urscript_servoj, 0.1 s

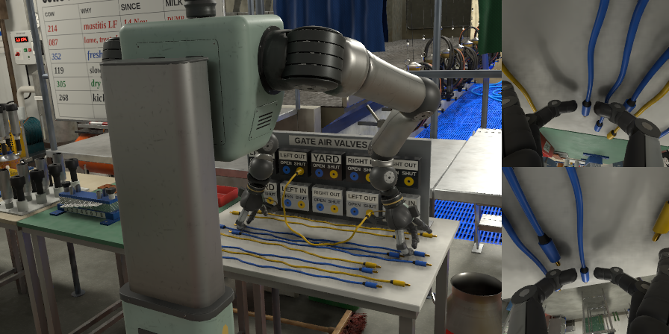R joints 72 26 -116 66 -65 -20 140, 553 -322 12, 5 -36 -93, 100 -5 8, 22, tips 0 -21 129, 23 103 129, 0 19 131, -23 103 129. L joints 73 15 -122 66 -66 -17 149, 549 235 9, 8 36 -93, -100 -1 -9, 22, tips 0 21 129, 23 -102 130, 0 -19 131, -23 -103 129. Torso joints 860. Base. Camera -842 -633 668, 83 49 -27, 50 -87 -6
servoj([1.2492, 0.4523, -2.0243, 1.1561, -1.1412, -0.3494, 2.4429]) # right
rq_move(211) # right
set_thumb([0.000, -0.021, 0.129]) # right
set_index([0.023, 0.103, 0.129]) # right
set_middle([0.000, 0.019, 0.131]) # right
set_ring([-0.023, 0.103, 0.129]) # right
servoj([1.2784, 0.2573, -2.1241, 1.1478, -1.1552, -0.2983, 2.6068]) # left
rq_move(211) # left
set_thumb([0.000, 0.021, 0.129]) # left
set_index([0.023, -0.102, 0.130]) # left
set_middle([0.000, -0.019, 0.131]) # left
set_ring([-0.023, -0.103, 0.129]) # left
set_torso([0.860])
set_base([0.000, 0.000, 0.0000])

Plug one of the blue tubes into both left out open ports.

servoj([1.2280, 0.4352, -2.0329, 1.1180, -1.1138, -0.3449, 2.4276]) # right
set_middle([0.000, 0.020, 0.131]) # right
set_ring([-0.023, 0.104, 0.128]) # right
servoj([1.2351, 0.2569, -2.0843, 1.1015, -1.1506, -0.3294, 2.5636]) # left
set_torso([0.861])
